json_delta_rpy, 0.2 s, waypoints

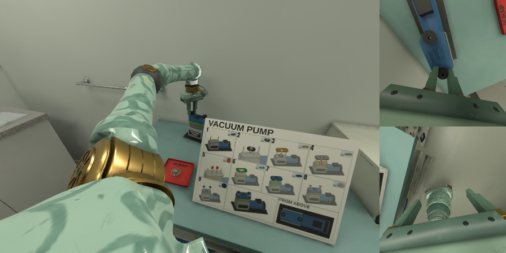R 448 -157 1022, 0 0 -100, 0 -100 0, 110. L 396 713 994, 0 1 -100, -99 -11 0, 22. Base. Head 67 33. Camera 116 82 1355, 33 77 -55, 92 -39 0

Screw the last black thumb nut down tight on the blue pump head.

{"right": {"position": {"x": -0.2, "y": -0.2, "z": 0.1}}, "left": {"position": {"x": -0.4, "y": 0.6, "z": -0.6}, "rotation": {"roll": 0.0, "pitch": 0.5, "yaw": -29.5}, "grip": 0.16}, "base": {"forward": -0.1, "left": 0.0, "turn_left": 0.0}}
